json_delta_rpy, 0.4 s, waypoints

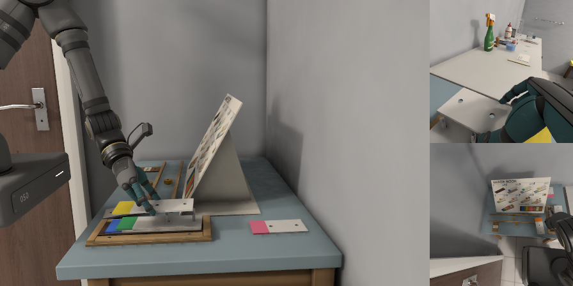R 426 -40 854, 57 0 -82, -1 -100 -1, 34, tips 13 7 105, 13 69 105, 5 38 53. Base. Camera 533 -649 1101, 3 98 -20, 100 -4 -3

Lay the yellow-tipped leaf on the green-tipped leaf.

{"arm": {"position": {"x": 14.6, "y": 24.6, "z": -9.6}, "rotation": {"roll": 0.4, "pitch": 0.0, "yaw": 0.8}, "grip": 0.24, "thumb": {"thumb_x": 0.8, "thumb_y": 23.0, "thumb_z": -3.0}, "index": {"index_x": 1.9, "index_y": -22.4, "index_z": -4.0}, "middle": {"middle_x": 0.0, "middle_y": 0.0, "middle_z": -0.1}}, "base": {"forward": 0.0, "left": -0.2, "turn_left": 0.0}}
